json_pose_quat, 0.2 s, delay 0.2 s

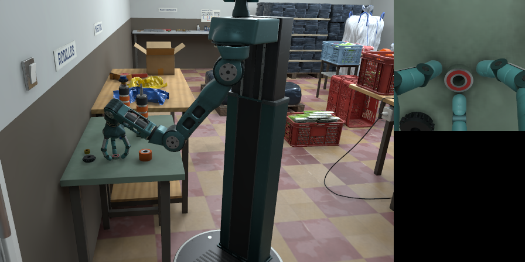R 300 -426 15, 0 0 -100, 42 91 0, 48, tips 0 -32 153, 28 16 152, -28 16 152. Base. Camera 1015 725 636, -68 -64 -36, -69 73 2
{"arm": {"position": [0.300, -0.426, 0.015], "rotation": [0.000, -0.216, -0.976, 0.002], "gripper": 0.048, "thumb": [0.000, -0.032, 0.153], "index": [0.028, 0.016, 0.152], "middle": [-0.028, 0.016, 0.152]}, "base": [0.000, 0.000, 0.000]}

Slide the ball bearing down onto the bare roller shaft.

{"arm": {"position": [0.300, -0.426, 0.014], "rotation": [-0.001, -0.216, -0.976, 0.002], "gripper": 0.036, "thumb": [0.000, -0.024, 0.153], "index": [0.022, 0.013, 0.152], "middle": [-0.023, 0.013, 0.152]}}
